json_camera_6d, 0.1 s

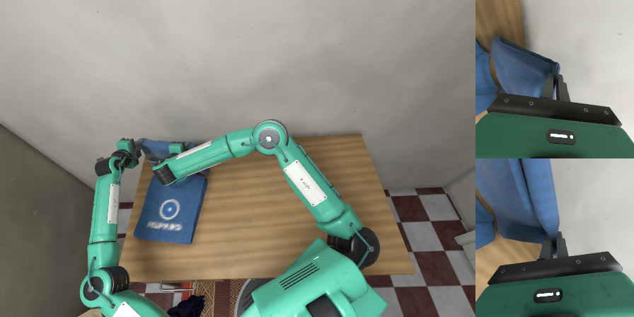R -212 -50 963, 14 -46 88, -1 -89 -46, 8. L -417 -65 990, 15 -47 87, 0 -88 -47, 7. Base. Camera 1049, -8 -54 -84
{"right": {"position": [-0.212, -0.050, 0.963], "rotation": [-0.989, -0.059, 0.132, -0.010, -0.886, -0.464], "gripper": 0.008}, "left": {"position": [-0.417, -0.065, 0.990], "rotation": [-0.989, -0.069, 0.134, -0.002, -0.881, -0.473], "gripper": 0.007}, "base": [0.000, 0.000, 0.000]}

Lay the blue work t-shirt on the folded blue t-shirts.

{"right": {"position": [-0.215, -0.020, 0.957], "rotation": [-0.989, -0.055, 0.138, -0.009, -0.904, -0.428], "gripper": 0.005}, "left": {"position": [-0.421, -0.035, 0.984], "rotation": [-0.988, -0.067, 0.138, 0.000, -0.899, -0.437], "gripper": 0.005}, "base": [0.000, 0.000, 0.001]}
